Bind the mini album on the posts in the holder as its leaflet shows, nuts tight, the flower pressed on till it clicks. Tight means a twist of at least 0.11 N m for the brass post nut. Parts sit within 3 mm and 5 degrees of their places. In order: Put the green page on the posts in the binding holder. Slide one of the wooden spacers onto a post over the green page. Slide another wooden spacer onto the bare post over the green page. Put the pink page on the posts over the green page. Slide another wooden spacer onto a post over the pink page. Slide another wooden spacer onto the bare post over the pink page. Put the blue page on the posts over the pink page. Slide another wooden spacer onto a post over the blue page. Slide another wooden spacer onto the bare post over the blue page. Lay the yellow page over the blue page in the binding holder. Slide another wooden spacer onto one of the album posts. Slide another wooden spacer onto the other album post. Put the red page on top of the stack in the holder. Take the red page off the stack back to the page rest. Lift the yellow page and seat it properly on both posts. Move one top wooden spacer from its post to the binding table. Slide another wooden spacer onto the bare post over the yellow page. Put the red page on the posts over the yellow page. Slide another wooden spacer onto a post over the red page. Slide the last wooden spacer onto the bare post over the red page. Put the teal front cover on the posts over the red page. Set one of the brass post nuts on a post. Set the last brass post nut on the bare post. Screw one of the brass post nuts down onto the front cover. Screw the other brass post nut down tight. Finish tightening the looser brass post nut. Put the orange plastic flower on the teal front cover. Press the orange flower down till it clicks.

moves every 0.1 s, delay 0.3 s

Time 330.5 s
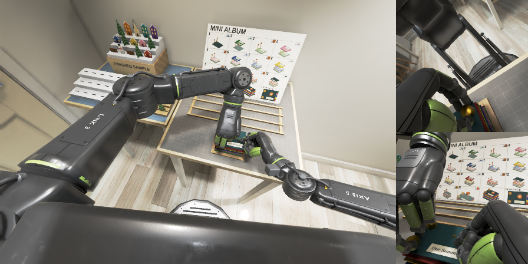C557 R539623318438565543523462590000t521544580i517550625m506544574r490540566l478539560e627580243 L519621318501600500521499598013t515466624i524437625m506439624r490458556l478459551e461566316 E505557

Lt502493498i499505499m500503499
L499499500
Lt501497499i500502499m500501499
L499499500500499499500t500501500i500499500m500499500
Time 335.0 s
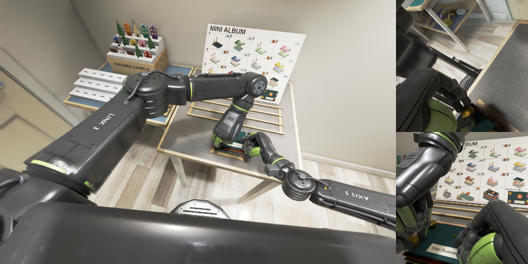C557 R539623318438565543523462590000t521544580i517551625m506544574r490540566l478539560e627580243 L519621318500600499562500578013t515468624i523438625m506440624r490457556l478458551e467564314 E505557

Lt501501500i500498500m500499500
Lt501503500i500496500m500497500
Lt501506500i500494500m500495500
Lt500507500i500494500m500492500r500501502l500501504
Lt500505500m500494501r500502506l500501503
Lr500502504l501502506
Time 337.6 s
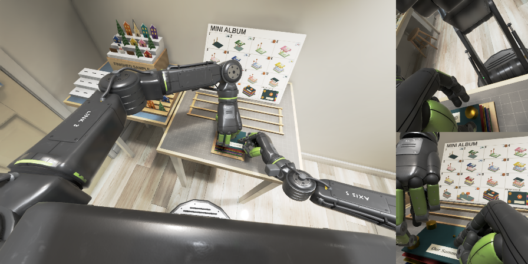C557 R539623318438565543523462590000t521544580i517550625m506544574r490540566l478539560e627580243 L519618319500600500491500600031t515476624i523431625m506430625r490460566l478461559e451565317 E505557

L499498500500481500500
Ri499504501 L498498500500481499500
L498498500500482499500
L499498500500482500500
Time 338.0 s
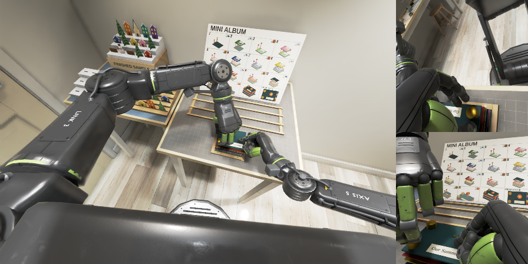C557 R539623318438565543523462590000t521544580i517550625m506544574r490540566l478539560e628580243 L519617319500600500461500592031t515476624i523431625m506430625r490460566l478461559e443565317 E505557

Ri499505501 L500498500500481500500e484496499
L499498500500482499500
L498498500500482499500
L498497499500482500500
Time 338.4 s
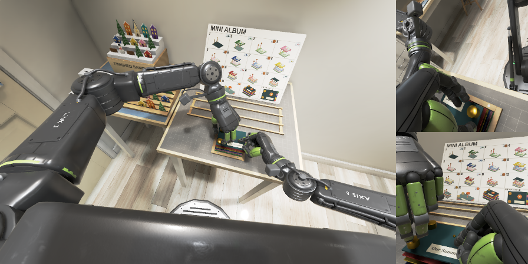C557 R539623318438565543523462590000t521544580i517551625m506544574r490540566l478539560e628580243 L519617319500600500439500579031t515476624i523431625m506430625r490460566l478461559e435566317 E505557

Ri499503500 L499497500500482500500
L499498500500481500500e487493498
L499498499500481500500
L499498499500482499500
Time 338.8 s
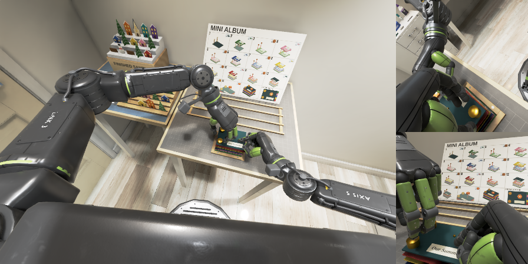C557 R539623318438565543523462590000t521544580i517551625m506544574r490540566l478539560e628580243 L519616319500600500419500559031t515476624i523431625m506430625r490460566l478461559e428564316 E505557

L499498500500482499500
L499498500500482500500e492488499
L499497500500481500500
L499497500500482500500
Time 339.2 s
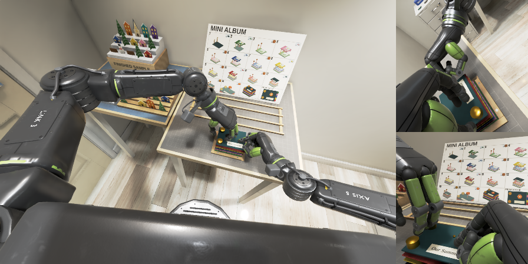C557 R539623318438565543523462590000t521544580i517550625m506544574r490540566l478539560e628580243 L519615319500600500405500530031t515476624i523431625m506430625r490460566l478461559e423562315 E505557

L499498499500483499500
L499498499500487499500
L499498499500492500500
hold
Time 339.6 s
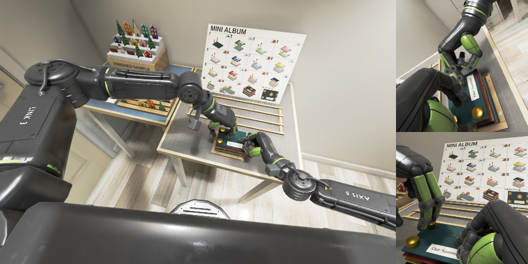C557 R539623318438565543523462590000t521544580i517550625m506544574r490540566l478539560e628580243 L519615319500600500400500502031t515476624i523431625m506430625r490460566l478461559e420557314 E505557

L499499499500499500500
Ri499504501
hold
hold
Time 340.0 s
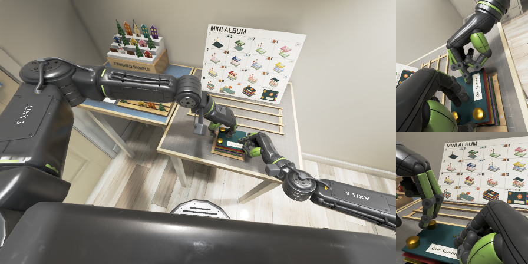C557 R539623318438565543523462590000t521544580i517550625m506544574r490540566l478539560e628580243 L519615319501600500401501489031t515476624i523431625m506430625r490460566l478461559e419556314 E505557

Ri499505501
L498500501
hold
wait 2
Lt500501500i500498501m500501499
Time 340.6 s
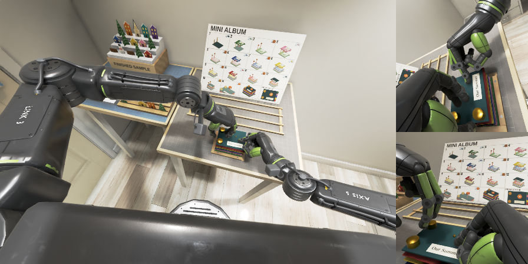C557 R539623318438565543523462590000t521544580i517551625m506544574r490540566l478539560e628580243 L519615320501600500401501488031t515476624i523431625m506430625r490460566l478461559e419556314 E505557

Ri499504501 Lt500509502i499488503m499512492
Ri499503500 Lt499522502i496475502m499522477
Ri499504500 Lt500529499i496471498m500521463
Ri499503500 Lt500526497i494478496m501511463
Li495489497m501504475
Ri499504501 Lm500501489
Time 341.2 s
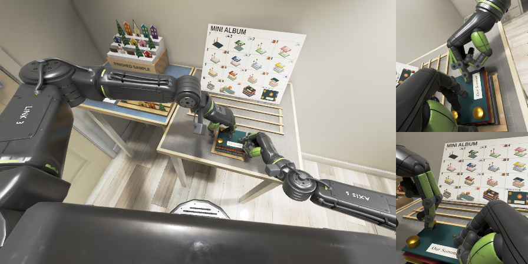C557 R539623318438565543523462590000t521544580i517551625m506544574r490540566l478539560e628580243 L518615320501600500401501488041t515486626i522416628m505444615r490460566l478461559e419556314 E505557

Lm500501495
hold
Ri499503500 Lt500498501i500501501
Lt500485501i499512501
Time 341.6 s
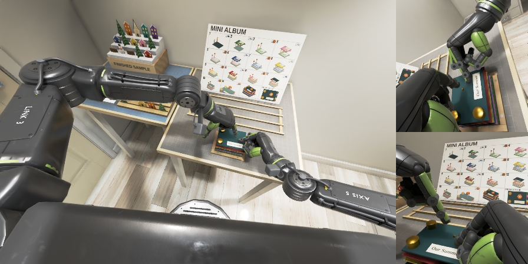C557 R539623318438565543523462590000t521544580i517550625m506544574r490540566l478539560e628580243 L518615320501600500401501488071t515511623i516395624m506456576r490460566l478461559e419556314 E505557

Lt500485501
Ri499502500 Li500513495
Lt500493495i500512487
Lt501490489i501511485
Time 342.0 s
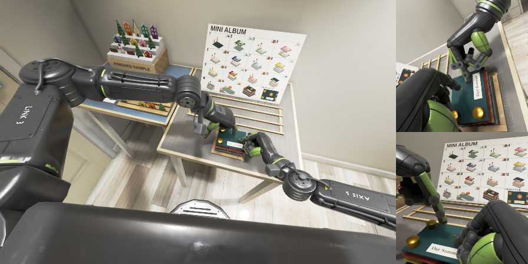C557 R539623318438565543523462590000t521544580i517550625m506544574r490540566l478539560e628580243 L518615320501600500401501488064t515507624i515400625m506456574r490460566l478461559e419556314 E505557

Lt500490485i500503493
Lt500494492i500501498
Lt499499501i501505495m500500499r500500499
L499501499t500499499i501505496m501500500r500500501
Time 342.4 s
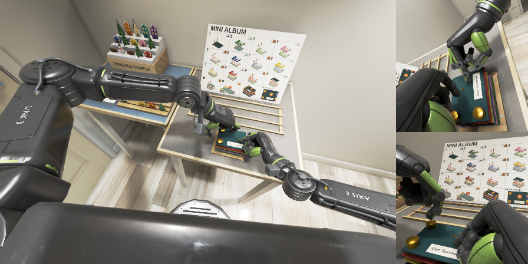C557 R539623318438565543523462590000t521544580i517550625m506544574r490540566l478539560e628580243 L518615320501600500401501488036t516489617i515420612m506456574r490460566l478461559e419556314 E505557

Ri499503500 L499505499t502492494r500500501
L499508499t501494496m500500501
Ri499504500 L499509499t499501501i500503499m500500499r500500499
L499509499500500501500t500501498i501505500m499500500r499500500
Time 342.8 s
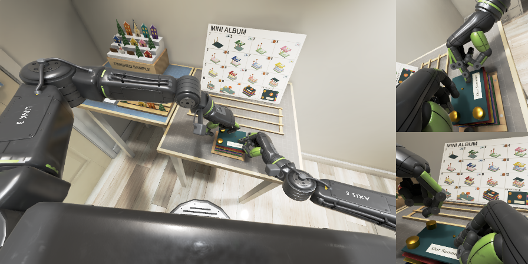C557 R539623318438565543523462590000t521544580i517550625m506544574r490540566l478539560e628580243 L518615320501600500401501488030t516485612i516424608m506456574r490460566l478461559e419556314 E505557

L499509499t500501497
L499510499m500500501e503501501
L499510499t501497499e501503500
L500508499t500497499i500502499m500500499r501500499e502504500
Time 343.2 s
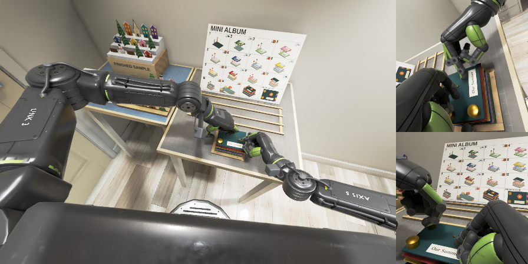C557 R539623318438565543523462590000t521544580i517550625m506544574r490540566l478539560e628580243 L519620320500600500401500488024t516481608i517428607m506456574r490460566l478461559e419559314 E505557

L500507500t500496500i499500500m500501500r501500500e501504500
L499506499t500499500i500502500m500500499
Lt501499500i500499500m500500501
L499499499i500499500
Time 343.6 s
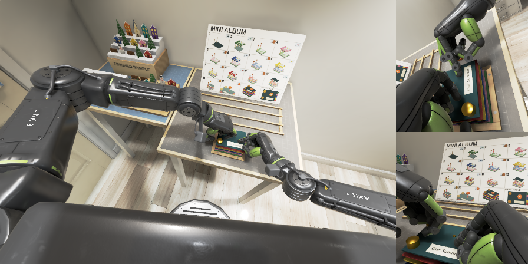C557 R539623318438565543523462590000t521544580i517550625m506544574r490540566l478539560e628580243 L519624319500600500401500488021t517479606i517430607m506456574r490460566l478461559e420560314 E505557

hold
Ri499504501 Lt500499500i500501500
L499500499i500502500m500500499
L499500498t500496500i501504499m500500497r500499498l501500499
Ri499505501 L498500498t500495500i500505500m500500499r499500500l500500501
Lm500500501l500500501
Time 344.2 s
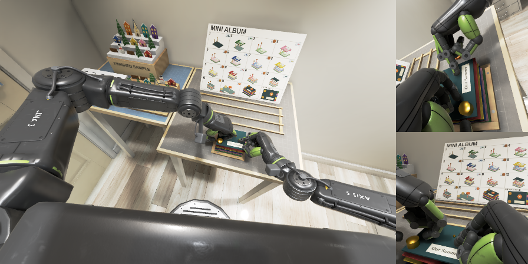C557 R539623318438565543523462590000t521544580i517550625m506544574r490540566l478539560e628580243 L519625319500600500401500488019t517477606i517430607m506457575r490460566l478461559e420561314 E505557

Li500504501r500500501
Lt500498500i500505500
Lt500498500i500499500
Lt500497500i500499499
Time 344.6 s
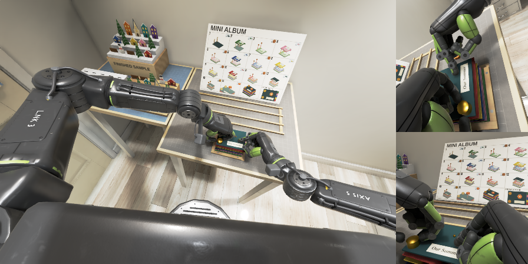C557 R539623318438565543523462590000t521544580i517551625m506544574r490540566l478539560e628580243 L518625319500600500401500488012t517472606i517435608m506457574r490460566l478461560e420561314 E505557

Ri499504501 Lt500497500
Lt500497500
Lt500497500
Ri499503500
Ri500502500 Lt501500500
Lt501497498i501505498m500500498r500500498l500500499
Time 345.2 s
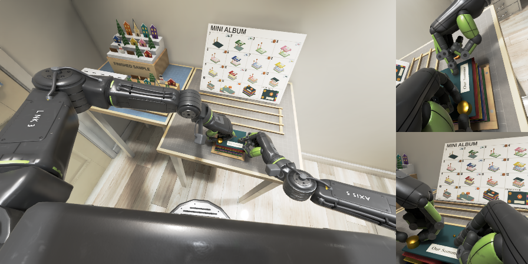C557 R539623318438565543523462590000t521544580i517551625m506544574r490540566l478539560e628580243 L518625319500600500401500488008t517468606i518435607m506457574r490460566l478461560e420561314 E505557

Lt501494497i502508497m500500497r500500497l501500497
Li501507497m500500497r500500497
Ri499504501 L500500499500507500500t500494497i501507497m500500497r500500497l501499497
L500500499500518500500m500500497r500500497
L500500500501525500500t500493497m500500497r500500497l500500498
Ri499503500 L500500500500527500500t500493497i501508497m500500497r500500497l500500498
